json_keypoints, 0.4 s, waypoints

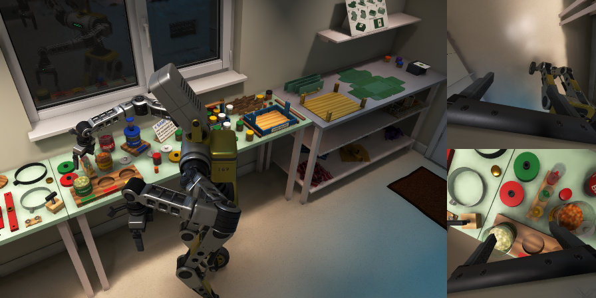R 620 -185 170, 26 -10 -96, -37 -93 0, 110. L 221 413 335, 0 0 -100, 0 -100 0, 110. Base. Camera -12 1186 1307, -4 -78 -62, -100 4 1
{"right": {"points": [589.4, -172.3, 284.8, 644.4, -124.2, 169.6, 596.4, -245.0, 169.5]}, "left": {"points": [221.4, 412.9, 454.6, 221.3, 348.0, 334.5, 221.4, 478.0, 334.7]}, "base": [0.0, 0.0, 0.000]}

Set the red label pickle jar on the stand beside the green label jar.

{"right": {"points": [562.1, -312.8, 288.0, 631.1, -282.6, 174.3, 554.9, -387.9, 174.3]}, "left": {"points": [221.4, 412.8, 454.7, 221.3, 348.0, 334.6, 221.4, 478.0, 334.8]}}
